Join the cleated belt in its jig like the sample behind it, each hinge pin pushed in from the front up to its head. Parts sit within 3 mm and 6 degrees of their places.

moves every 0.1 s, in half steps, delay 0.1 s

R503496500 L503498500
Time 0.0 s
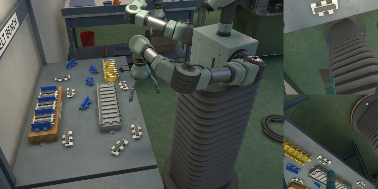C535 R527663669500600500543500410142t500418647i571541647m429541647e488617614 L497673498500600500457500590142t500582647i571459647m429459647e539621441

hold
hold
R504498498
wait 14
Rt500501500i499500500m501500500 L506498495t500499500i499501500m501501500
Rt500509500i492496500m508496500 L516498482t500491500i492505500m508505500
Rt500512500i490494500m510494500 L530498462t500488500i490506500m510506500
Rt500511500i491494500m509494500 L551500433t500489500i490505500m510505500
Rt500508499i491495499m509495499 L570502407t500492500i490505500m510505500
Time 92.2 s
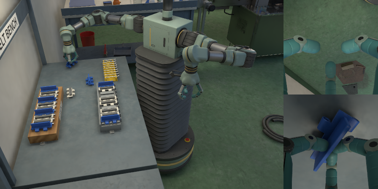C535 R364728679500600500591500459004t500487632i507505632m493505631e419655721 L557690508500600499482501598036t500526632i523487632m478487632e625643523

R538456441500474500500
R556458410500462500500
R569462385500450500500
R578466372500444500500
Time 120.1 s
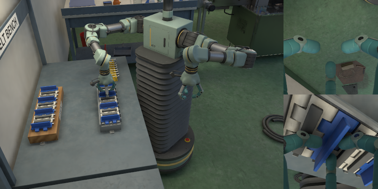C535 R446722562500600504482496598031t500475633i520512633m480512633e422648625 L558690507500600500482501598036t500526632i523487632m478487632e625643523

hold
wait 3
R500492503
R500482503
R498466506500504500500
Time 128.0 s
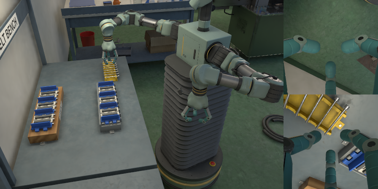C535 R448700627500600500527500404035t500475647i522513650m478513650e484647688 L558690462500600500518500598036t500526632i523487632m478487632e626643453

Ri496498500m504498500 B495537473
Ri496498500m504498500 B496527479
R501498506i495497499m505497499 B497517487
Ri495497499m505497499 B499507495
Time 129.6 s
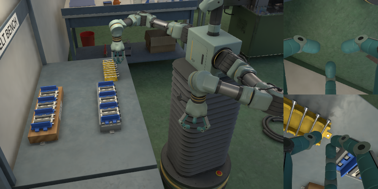C535 R460701626500600500518500402012t500475647i507504647m492505647e503648682 L555690451500600499527501596036t500526632i523487632m478487632e623643435

R463572490
R455582490
R457582491
R466566493
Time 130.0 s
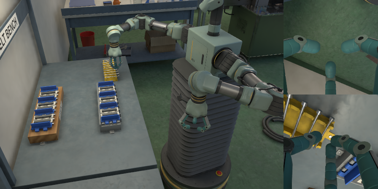C535 R454712625500600500518500402012t500475647i507504647m492505647e500652678 L555690451500600499527501596036t500526632i523487632m478487632e623643435

R476548495
R487526498
hold
hold
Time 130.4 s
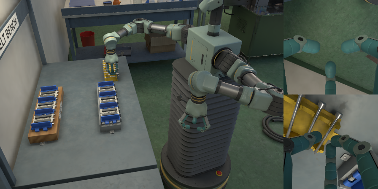C535 R449721623500600500518500402012t500475647i507504647m492505647e498657675 L555690451500600499527501596036t500526632i523487632m478487632e623643435

hold
R504512498
R504526498498502499500
R504536498
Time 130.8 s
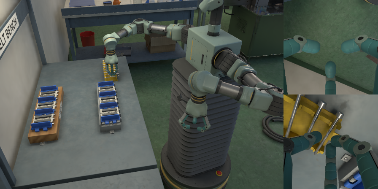C535 R449724623500600500518500402012t500475647i507504647m492505647e497658674 L555690451500600499527501596036t500526632i523487632m478487632e623643435

R503534500
R503522500
hold
hold
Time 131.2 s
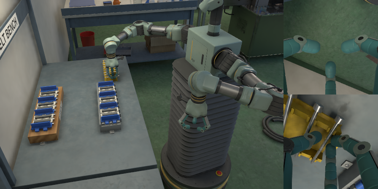C535 R449728623501600499517499402012t500475647i507504647m492505647e497661674 L555690451500600499527501596036t500526632i523487632m478487632e623643435

hold
R503498502t500505500i496498500m504497500
hold
Rt500506500m504498499
Rt500506500
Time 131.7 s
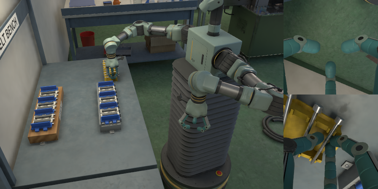C535 R449729623500600499517499402007t500480647i506503648m493503648e497661674 L555690451500600499527501596036t500526632i523487632m478487632e623643435

Rt500505500
Rt500502499i495498497m506498497
Rt500504497i491495495m509496495
hold
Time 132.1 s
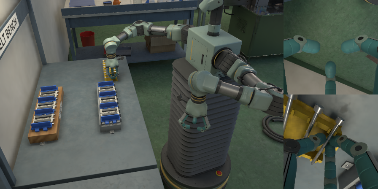C535 R449729623500600499517499401005t500483647i506502648m493503648e498661674 L555690451500600499527501596036t500526632i523487632m478487632e623643435

Rt500503498i492497496m508497496
Rt500503499
hold
hold
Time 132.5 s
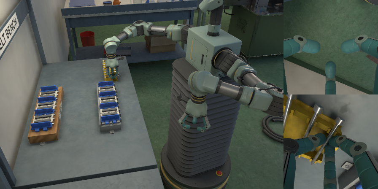C535 R449729623500600499517499402004t500482646i505501647m494502647e498661674 L555690451500600499527501596036t500526632i523487632m478487632e623643435

R503486500
R504474498
R515464493
R531458485
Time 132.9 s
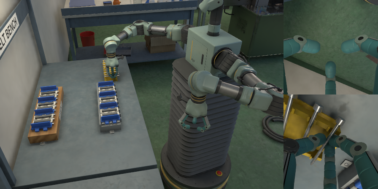C535 R449726623500600499517499402004t500483646i505502647m494502647e497660674 L555690451500600499527501596036t500526632i523487632m478487632e623643435

R564456467
R592452448
R611454425
R613456402
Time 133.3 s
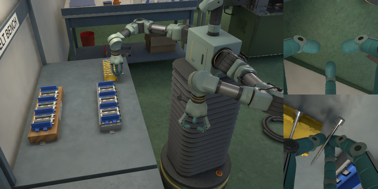C535 R460719616500600499517499402004t500483646i505502647m494502647e498657676 L555690451500600499527501596036t500526632i523487632m478487632e623643435

R597464377i492497496
R575474356t500504499m509497496
R551486344i491496495e440496368
R536492335t500503499i492497497
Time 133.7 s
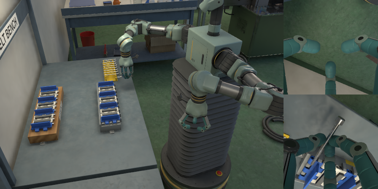C535 R476714592500600500517500402004t500483647i505502648m494502648e491656662 L555690451500600499527501596036t500526632i523487632m478487632e623643435

R527496334i492497496m508497496
R522496333
R521496335
R521498335
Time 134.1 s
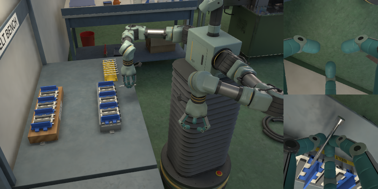C535 R480714564501600500517500401004t500483647i505501648m494502648e485656635 L555690450500600499527501596036t500526632i523487632m478487632e623644435

R519498334
R519498334m509497496
R520500336t500504498i491496495
R520504344t500505498m510496495
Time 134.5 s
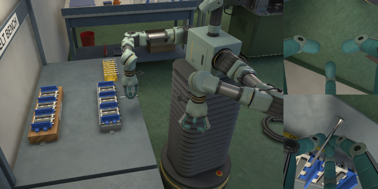C535 R484714536501600500517500401004t500483647i505501648m494502648e487656606 L555690450500600499527501596036t500526632i523487632m478487632e623644435

R518520363
R515536387
R511548431
R505548466
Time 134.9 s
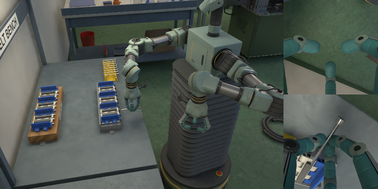C535 R486718516501600500517500401003t500483646i505501648m494501648e493657589 L555690450500600499527501596036t500526632i523487632m478487632e623644435

R501534491
Rt500503499i492497496m508497496
hold
R503498502499500502500
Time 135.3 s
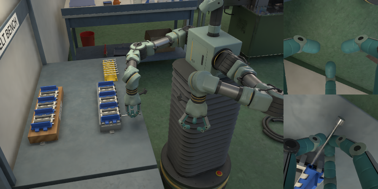C535 R486724513501600500517499401004t500483647i505501648m494501648e495662584 L555690451500600499527501596036t500526632i523487632m478487632e622644435

hold
hold
hold
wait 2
R501496506
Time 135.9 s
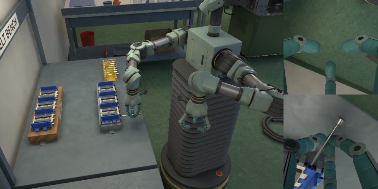C535 R486724513500600499517499401004t500483647i505501648m494501648e495662584 L555690450500600499527501596036t500526632i523487632m478487632e622644435

hold
hold
hold
R493500500501500498500
R482504497
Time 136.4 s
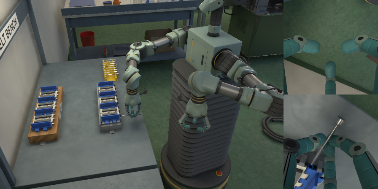C535 R486724514500600499517499401004t500483647i505501648m494501648e495662584 L555690450500600499527501596036t500526632i523487632m478487632e622644435

R476504495
R474502496
R470498498
R467496498
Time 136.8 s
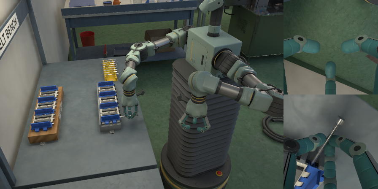C535 R482725512501600500517500401004t500483647i505501648m494501648e496662582 L555690450500600499527501596036t500526632i523487632m478487632e622644435

R465496497
R470498498
R478498499
hold
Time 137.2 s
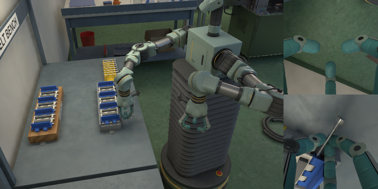C535 R476725511501600500517500401004t500483647i506501648m494501648e498661578 L555690450500600499527501596036t500526632i523487632m478487632e622644435

hold
R496498505500500500500t500504498m508497495
Ri490497495m509497495
Rt500505498i490496495
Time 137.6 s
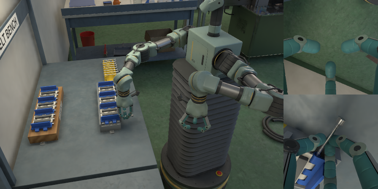C535 R476724511501600500518500402003t500483647i506501648m495501648e499661578 L555690450500600499527501596036t500526632i523487632m478487632e622644435

R499498504
Rt500498499i501502500m500503500
hold
Ri501502500m500503500
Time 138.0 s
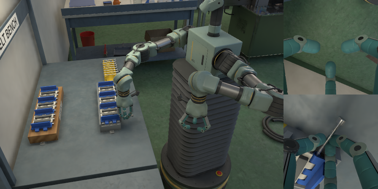C535 R476724511501600500518500402007t500482646i508503649m495504648e499661578 L555690450500600499527501596036t500526632i523487632m478487632e622644435

Rt500498500i501502500m499502500
Rt500497500i501502500m498500500
Rt500496501m497499500
Rt500496501
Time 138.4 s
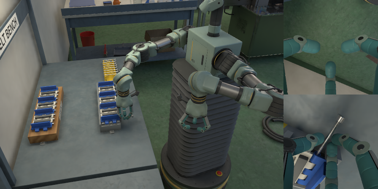C535 R476724511501600500518500402011t500478646i510505649m496505647e499661578 L555690450500600499527501596036t500526632i523487632m478487632e622644435

Ri499500499
Rm497498500
Rt500499500
Ri498500499
hold
Rm497499500
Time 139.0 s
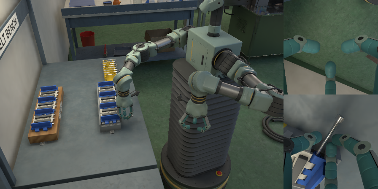C535 R476724511501600500518500402011t500475647i509505648m495503646e499661578 L555690450500600499527501596036t500526632i523487632m478487632e622644435

hold
R501496506i498499498m495500500
R505486506498500506500m493501501
R516474509498500513500i498499499m491501502
R540470517496500522500m491502503
R566474525494500528500i499500500m499501501
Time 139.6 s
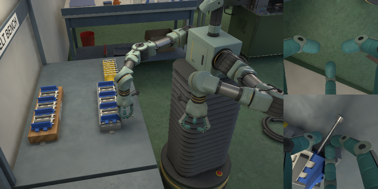C535 R477722511496600499518500402014t500475647i508504647m489504647e496659582 L555690450500600500527500596036t500526632i523487632m478487632e622644435

R584482534494500532500m504500500
R589492537493500534500m506499499
R575506530494500532500m505499499
R555520520496500529500
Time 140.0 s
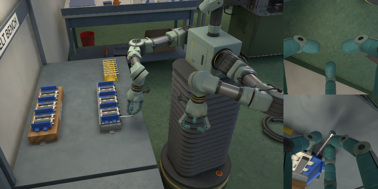C535 R489720516477597495518500402013t500475647i507504647m491504647e492658589 L555690451500600499527501596036t500526632i523487632m478487632e623644435

R530530510498500520500
R515536503
R500528503
R492514501
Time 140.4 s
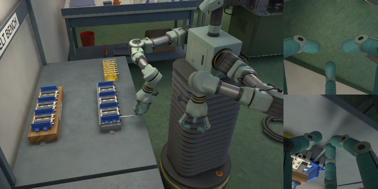C535 R494725518467594494518500402012t500476647i507504647m492504647e493661588 L555690450500600500527500596036t500526632i523487632m478487632e622644435

R480502500
R471498499
R467494498
R465492497
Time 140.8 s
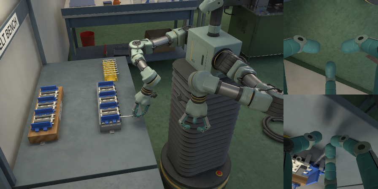C535 R490726517467594494518500402011t500476647i507504647m493504647e493661589 L555690450500600499527501596036t500526632i523487632m478487632e622644435

R456492495
R450492494
R440494491m498501501
R438496490m497501501
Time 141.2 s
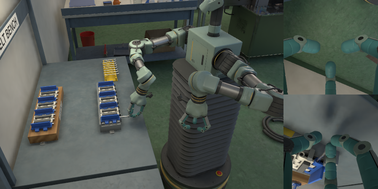C535 R483725516467594494518500402011t500476646i508504647m494503646e493661589 L555690450500600499527501596036t500526632i523487632m478487632e622644435

R447498491m498501501
R459496495m500501500
R477496498m501500500
hold
